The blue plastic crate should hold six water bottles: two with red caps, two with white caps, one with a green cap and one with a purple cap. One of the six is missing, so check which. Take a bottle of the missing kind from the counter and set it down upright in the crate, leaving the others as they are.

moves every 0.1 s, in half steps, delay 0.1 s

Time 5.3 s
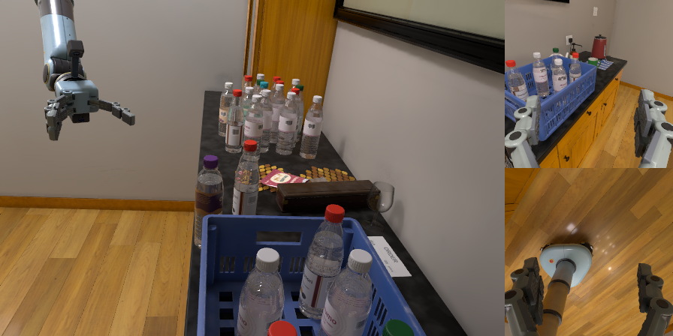C527 R374572250500600500437500423104e316537298 L436561400557513419419498442104e374501498

hold
L511500498501496504500
L529500495504488511500
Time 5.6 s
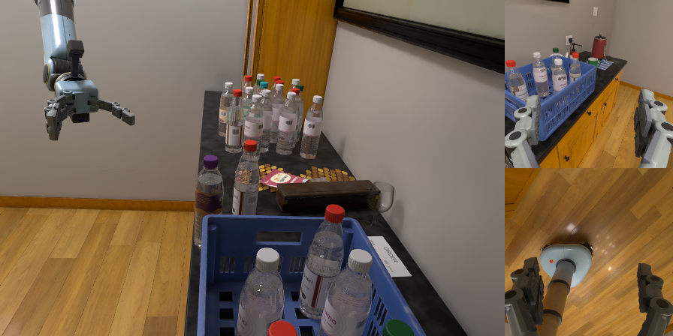C527 R374572250500600500437500423104e316537298 L436561400558513419419498442104e374501498

L546500491507480517500
L552502492509474522500
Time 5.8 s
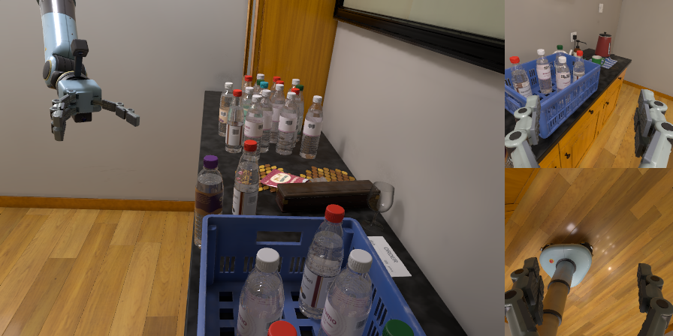C527 R374572250500600500437500423104e316537298 L441561399562519424423495436104e377501497

L552502494508472526500
L549502498510472526500
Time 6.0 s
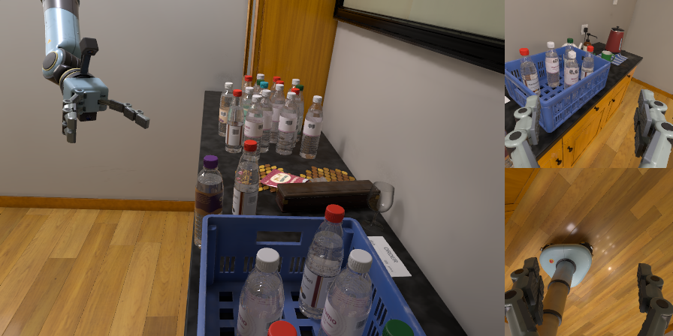C527 R374572250500600500437500423104e316537298 L447562399567527431431490429104e380501496

L547502499510472526500
L544502501510472526500
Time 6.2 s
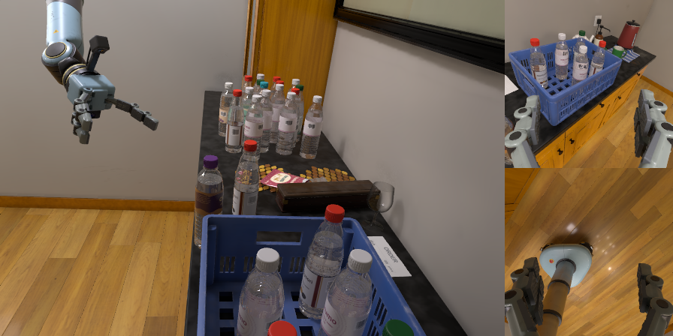C527 R374572250500600500437500423104e316537298 L452562399571535439439487422104e383500495

L542504505510472526500
L541504509510472526500
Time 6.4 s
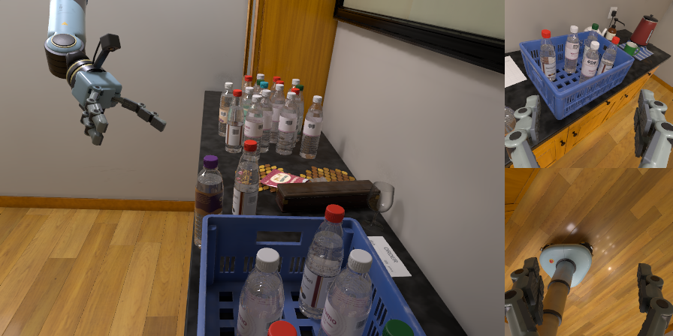C527 R374572250500600500437500423104e316537298 L456563399573544447448485416104e386501494

L539504512510472526500
L538504516510470526500
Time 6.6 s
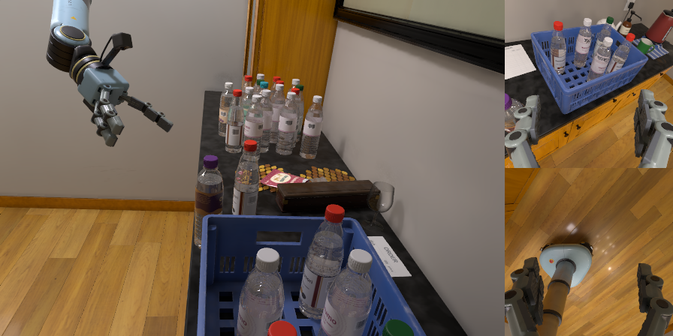C527 R374572250500600500437500423104e316537298 L460563400573552455457484411104e389502492

L535504520510470526500
L530506525510472528500
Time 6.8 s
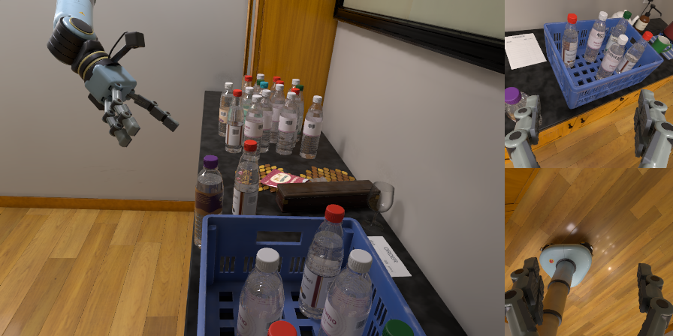C527 R374572250500600500437500423104e316537298 L463564402572560465468484407104e391503490

L525506530510472528500
L523504536510472526500
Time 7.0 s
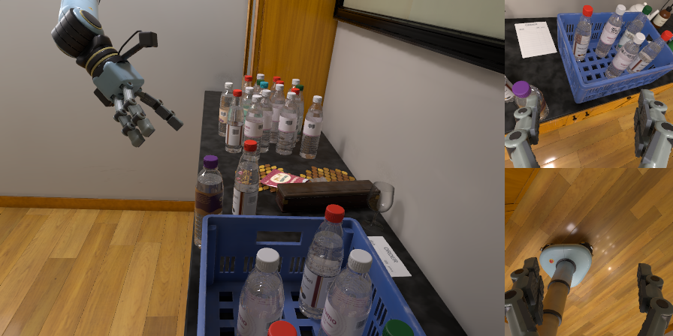C527 R374572250500600500437500423104e316537298 L466564405569568474478485404104e395503489

L518504541510472526500
L513504545510472526500
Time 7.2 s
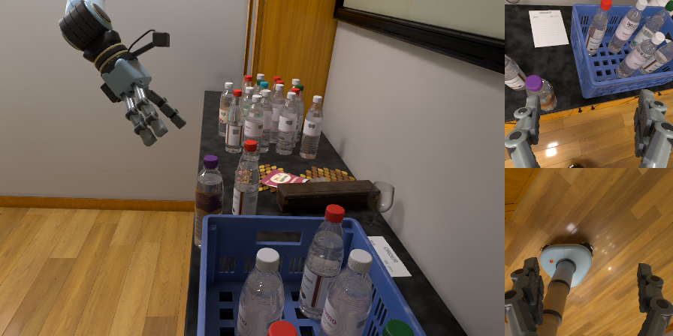C527 R374572250500600500437500423104e316537298 L468565409564574483489487402104e398501488

L513506547512472526500
L514506549512472526500
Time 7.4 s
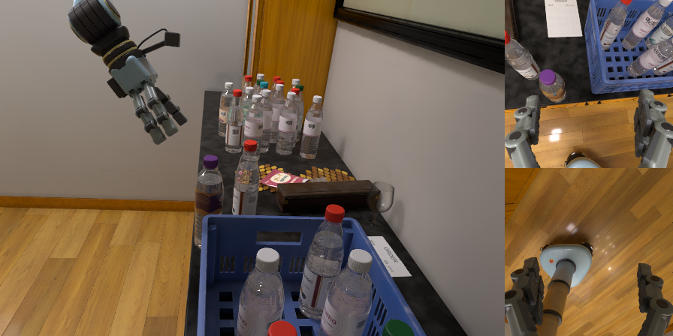C527 R374572250500600500437500423104e316537298 L469565413559581492500490401104e401500487

L518508552510472526500
L522512552510470524500
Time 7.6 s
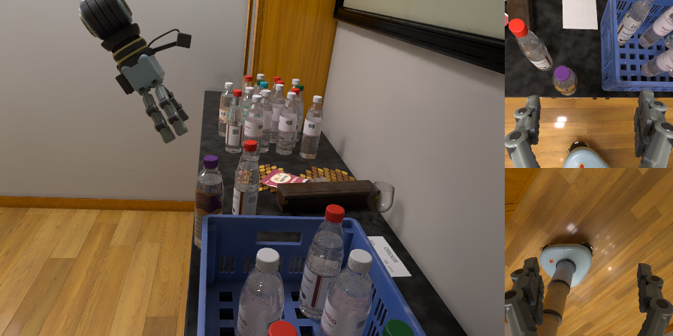C527 R374572250500600500437500423104e316537298 L470566417553585498508493401104e402500486

L525516545509476520500
L525520530506486513500
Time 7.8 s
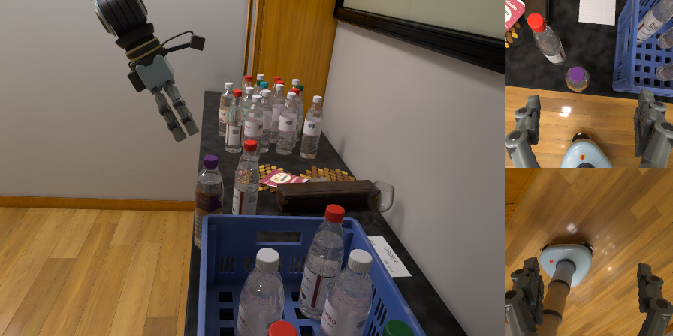C527 R374572250500600500437500423104e316537298 L473568423544589507519498402104e403503483

L519516519503494507500
hold
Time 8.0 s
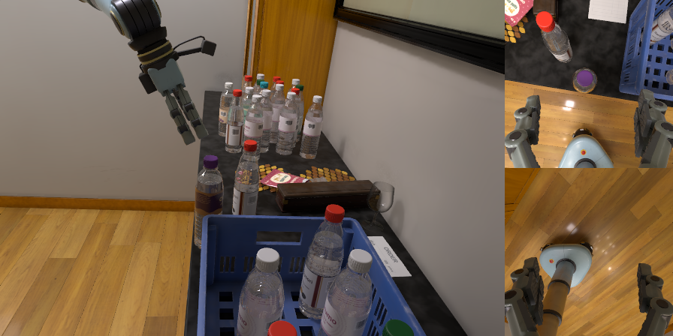C527 R374572250500600500437500423104e316537298 L475569425542590509521500402104e403505482

hold
hold
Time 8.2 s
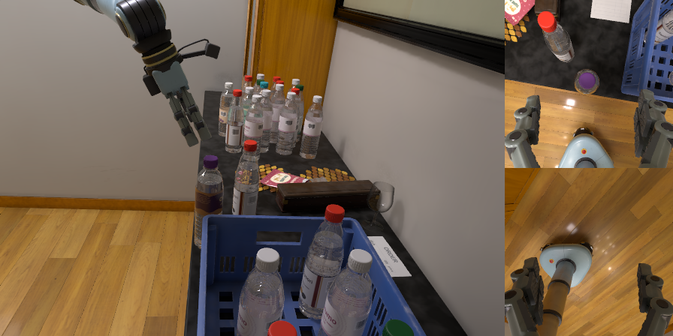C527 R374572250500600500437500423104e316537298 L476570426541591509522500402104e403506481

hold
L506516503500500498491
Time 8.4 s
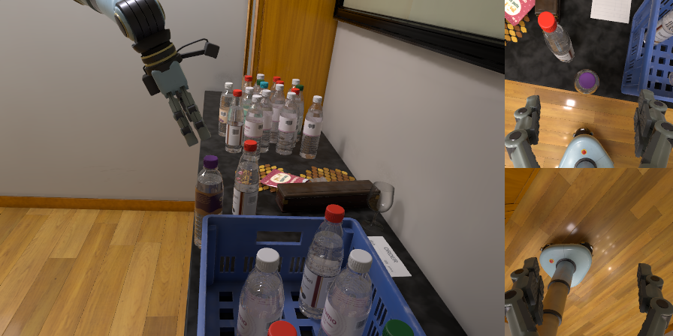C527 R374572250500600500437500423104e316537298 L475570426541591509522500402104e403506481

L513536506500500498481
L519554509
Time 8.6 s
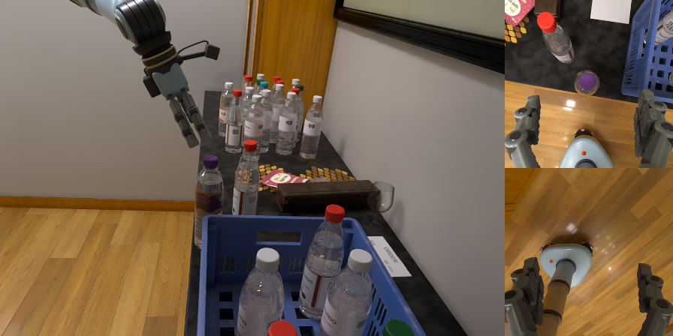C527 R374572250500600500437500423104e316537298 L477573426542590509522500402097e401510480

L523562508500500498478
L525560506
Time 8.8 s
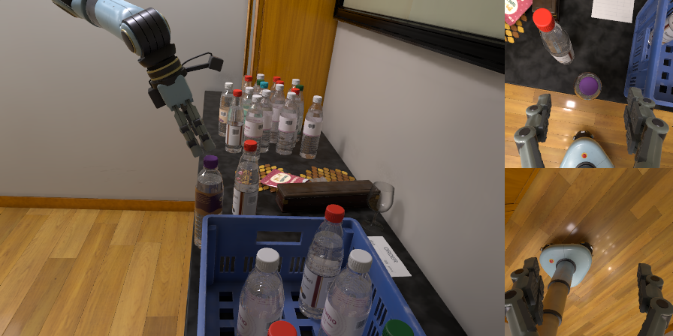C527 R374572250500600500437500423104e316537298 L479579427542590509522500402077e399516476

L521550505500500498489
L515534505
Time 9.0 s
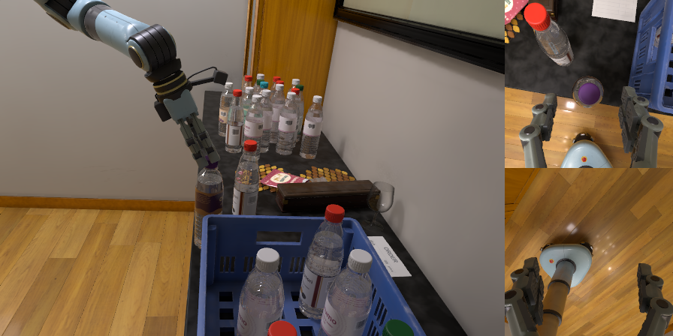C527 R374572250500600500437500423104e316537298 L481584427542590509522500402074e398519474

L510524504
L506512501
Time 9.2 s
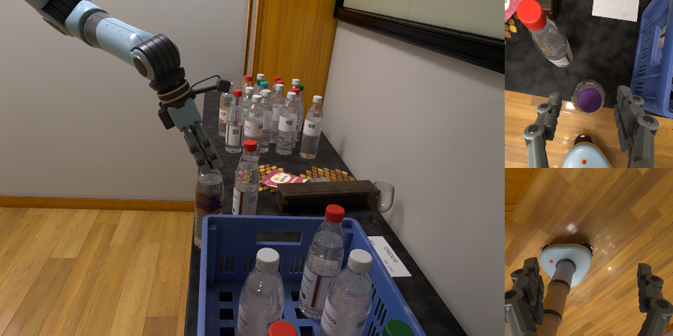C527 R374572250500600500437500423104e316537298 L482587428542590509522500402066e397522472

L502504500
hold
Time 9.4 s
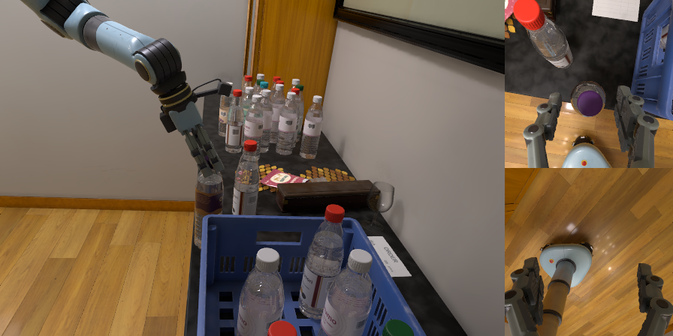C527 R374572250500600500437500423104e316537298 L483588428543590509522500402066e397524470

hold
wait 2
L500498500
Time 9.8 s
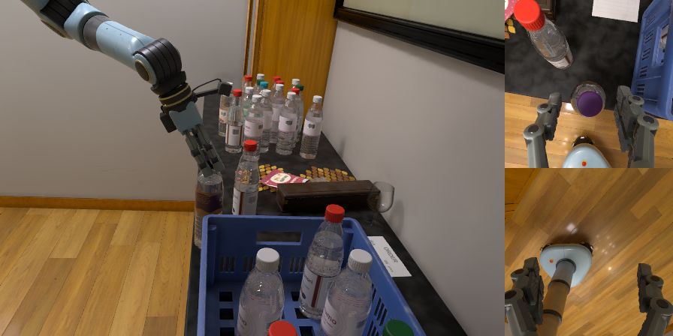C527 R374572250500600500437500423104e316537298 L483588428543590509522500402066e397523471

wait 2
L500498502500500500460
L500498502500500500460
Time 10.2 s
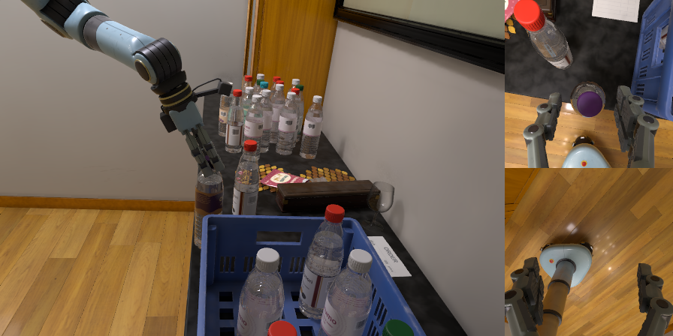C527 R374572250500600500437500423104e316537298 L483588428543590509522500402064e397523471

L500498500500500500460
L498500500500500500460
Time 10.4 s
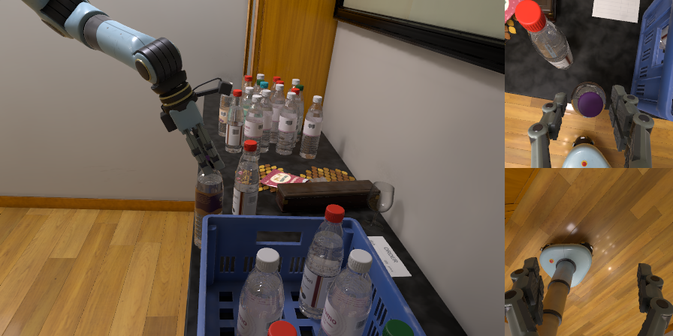C527 R374572250500600500437500423104e316537298 L483588428543590509522500402041e397523471

L498500500500500500460
hold
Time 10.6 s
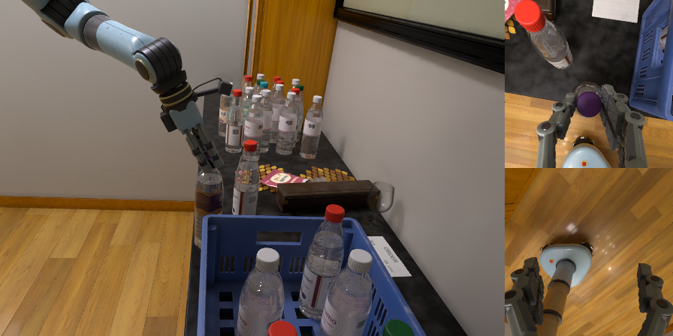C527 R374572250500600500437500423104e316537298 L483588428543590509522500402030e397523471

hold
hold
hold
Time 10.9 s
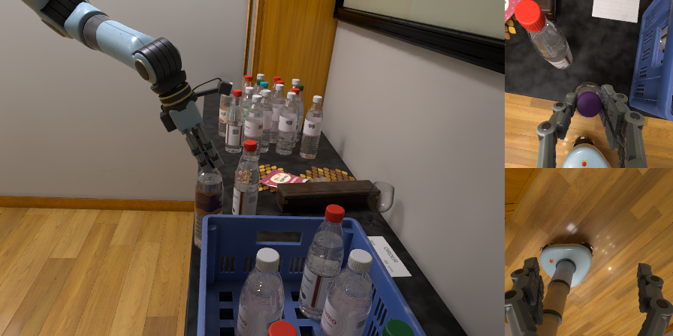C527 R374572250500600500437500423104e316537298 L483588428543590509522500402029e397523471

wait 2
L500488500
L500476500
L500452500500502500500
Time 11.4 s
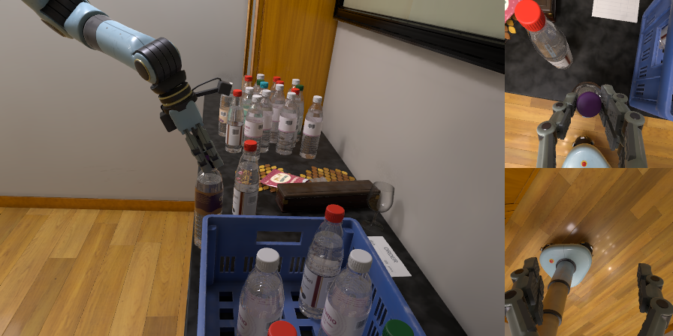C527 R374572250500600500437500423104e316537298 L483588428543590509522500402029e397523471

L500434500
L501410496500504500500
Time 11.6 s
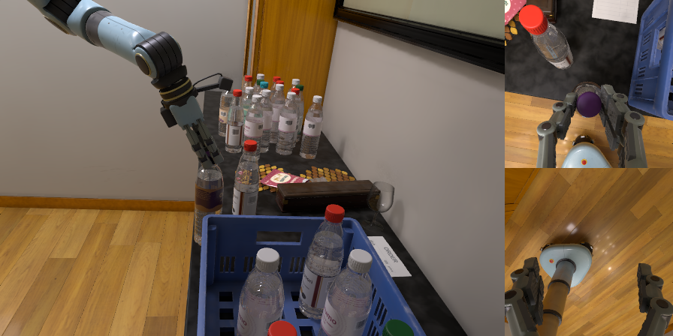C527 R374572250500600500437500423104e316537298 L483582428543590509521500402029e400517475

L501396492500508500500
L506386485500512500500
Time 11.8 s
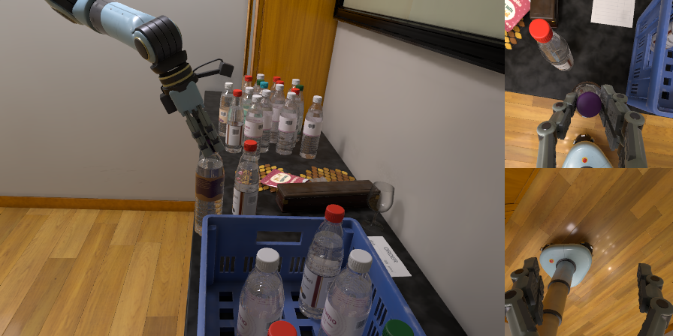C527 R374572250500600500437500423104e316537298 L483574428543590508520500402029e404509479

L512386478500514500500
L518390462500514500500
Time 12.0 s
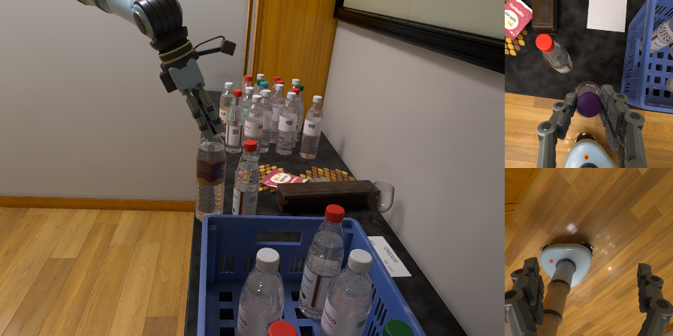C527 R374572250500600500437500423104e316537298 L484563426543590507516500401029e408499482

L526396450500514498500
L535412435500514498500
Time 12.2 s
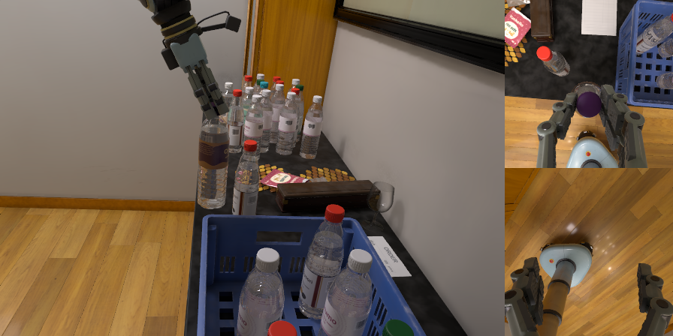C527 R374572250500600500437500423104e316537298 L486553422542590504511500401029e411498479

L543428422500514498500
L547450408500514498500
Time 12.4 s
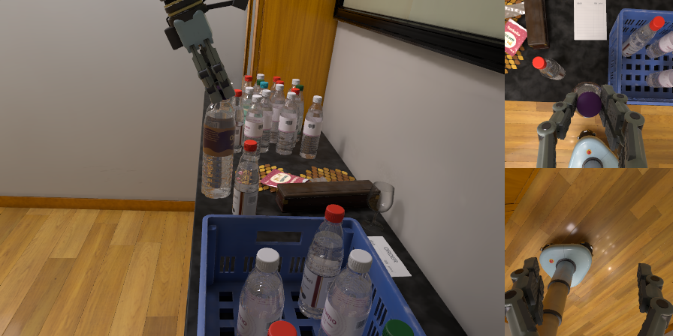C527 R374572250500600500437500423104e316537298 L490544416542591502506500400029e414508470

L550464401501514496500
L551478397501514496500
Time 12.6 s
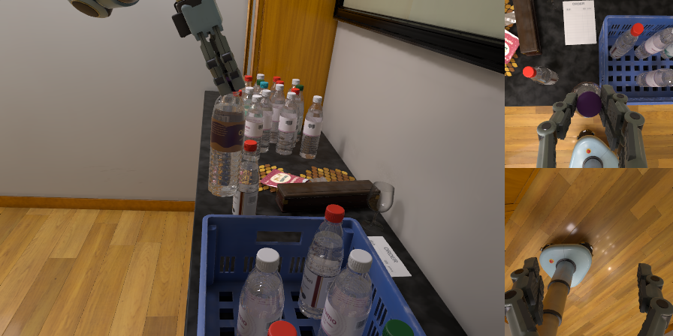C527 R374572250500600500437500423104e316537298 L495540407542591500500500400029e417517454

L551484397501514496500
L548490402500512498500
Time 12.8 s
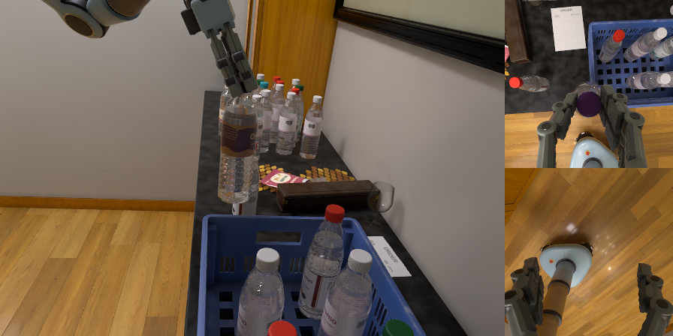C527 R374572250500600500437500423104e316537298 L499539399543590499497500400029e419519446

L543494410500510498500
L536496425500508498500
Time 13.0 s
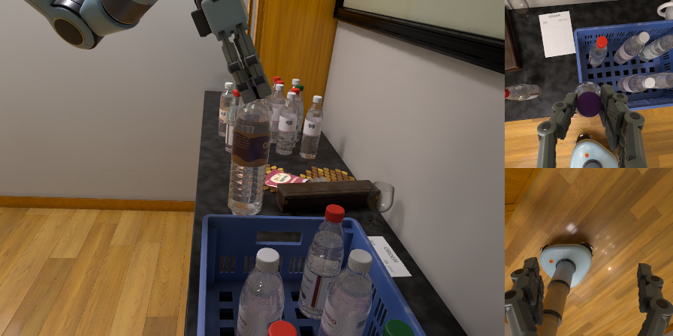C527 R374572250500600500437500423104e316537298 L505538387542591496491500400029e422521426

L530494438
L521492457
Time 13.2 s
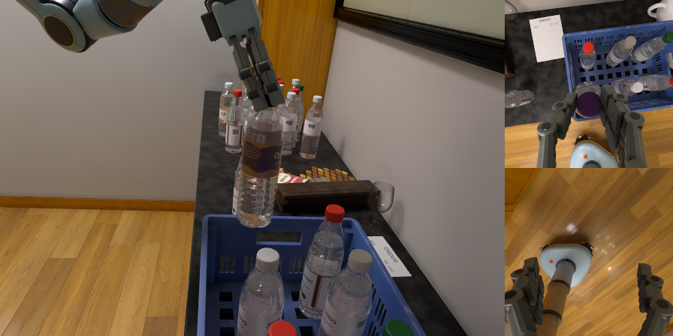C527 R374572250500600500437500423104e316537298 L509539379542591495489500401029e424519418

L513494472
L504496486
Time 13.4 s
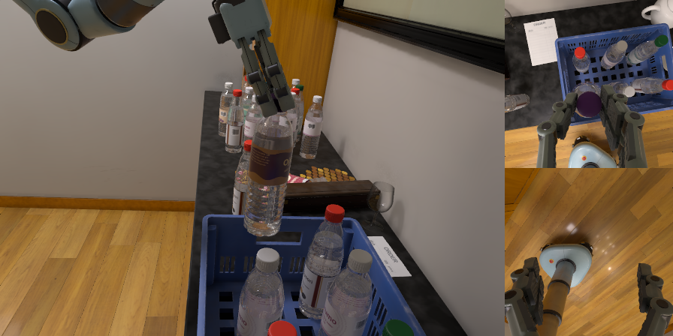C527 R374572250500600500437500423104e316537298 L511538375542590495489500401029e424518414

L501496496500502498500
hold
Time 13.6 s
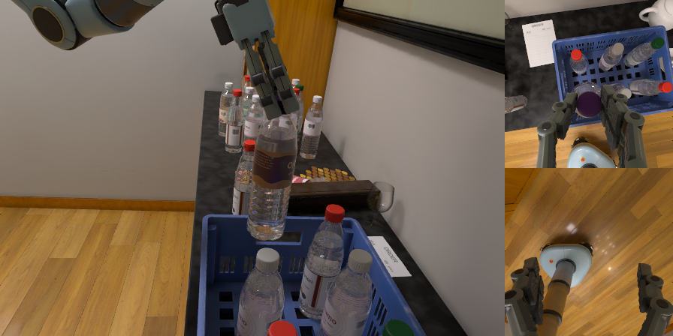C527 R374572250500600500437500423104e316537298 L512539374543590495489500401029e424518413

hold
hold
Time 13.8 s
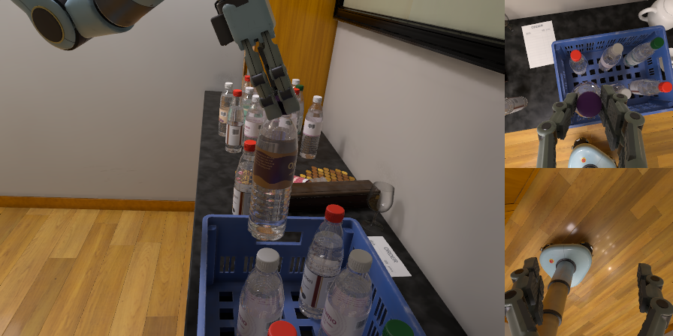C527 R374572250500600500437500423104e316537298 L512538374543590495488500401029e424518413

hold
L496514501
L493536503
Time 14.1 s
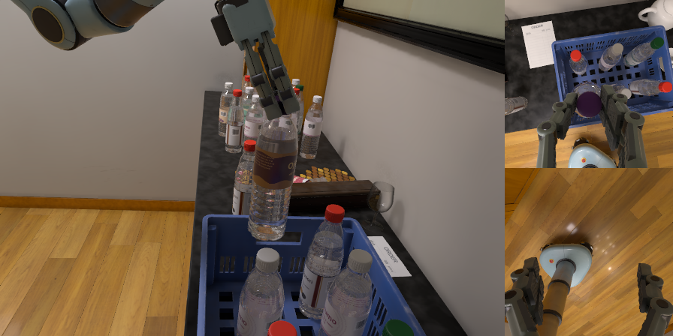C527 R374572250500600500437500423104e316537298 L512539374543590495488500401029e424518414

L491566503
L494582501
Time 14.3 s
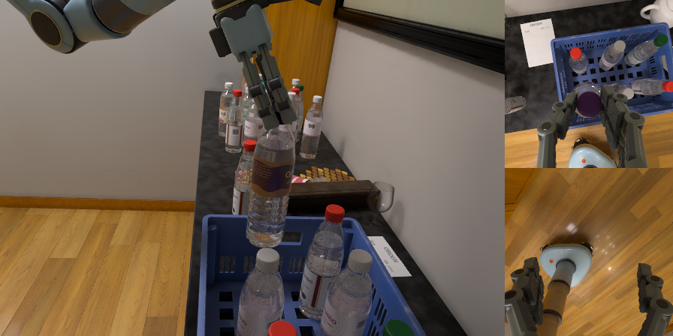C527 R374572250500600500437500423104e316537298 L511545374543590495488500401029e422521415

L492596501
L492598501
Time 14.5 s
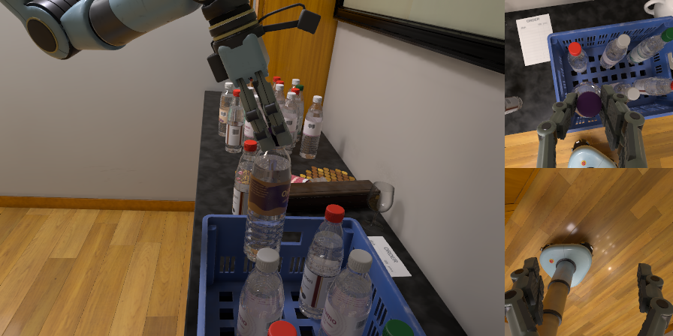C527 R374572250500600500437500423104e316537298 L511553375543590495488500401029e421522415

L494598501
L496592501
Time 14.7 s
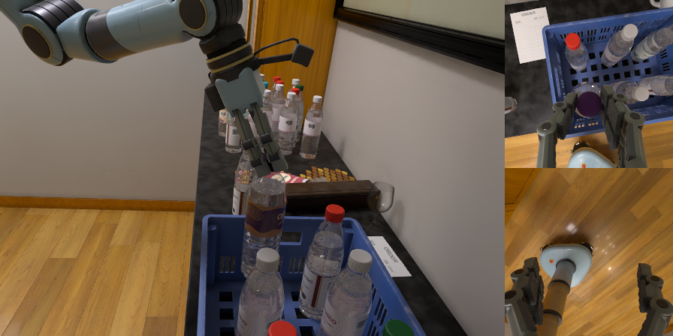C527 R374572250500600500437500423104e316537298 L510563375543590495488500401029e418525415

L496580499
L498564500
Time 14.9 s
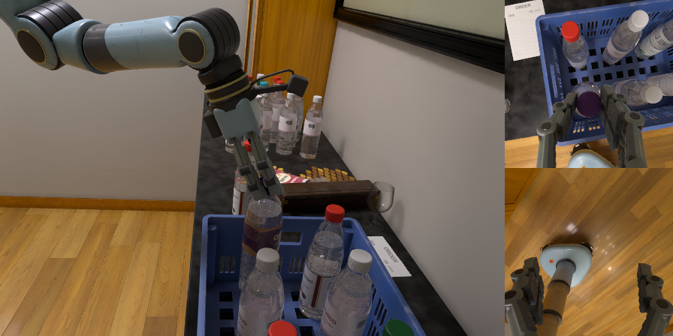C527 R374572250500600500437500423104e316537298 L510575375543590495488500401029e416528414

L498546500
L498530500
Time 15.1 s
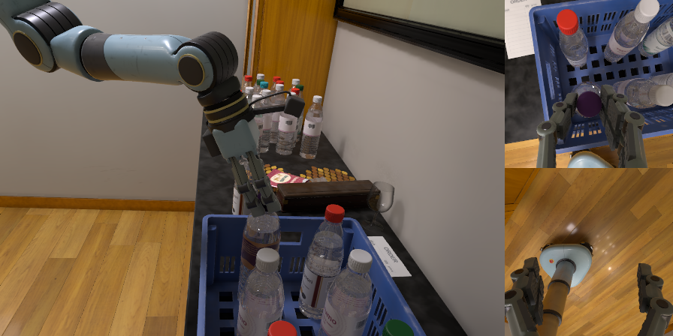C527 R374572250500600500437500423104e316537298 L510581375543590495488500401029e415528414

L496514499
hold
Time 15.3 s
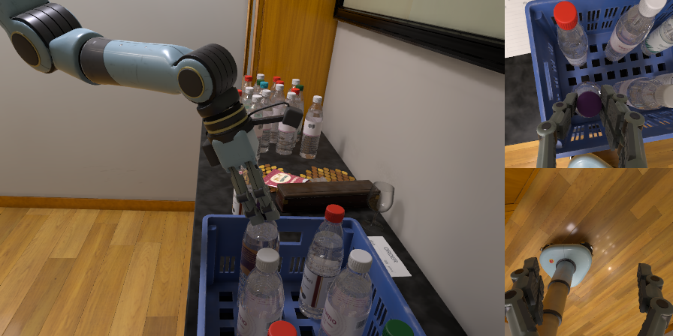C527 R374572250500600500437500423104e316537298 L510583375543590495488500401029e415529413

hold
hold
hold
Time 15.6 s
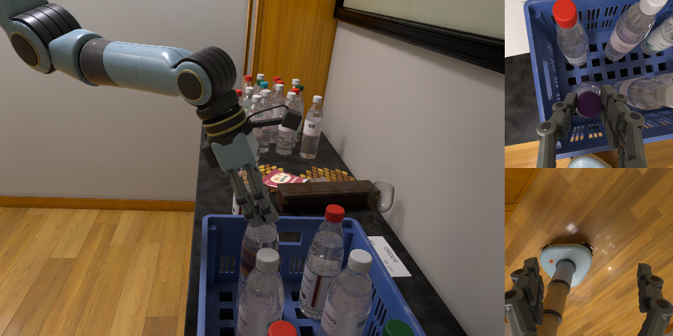C527 R374572250500600500437500423104e316537298 L510583375543590495488500401029e414529413

L500496500
L500502500
L498506500
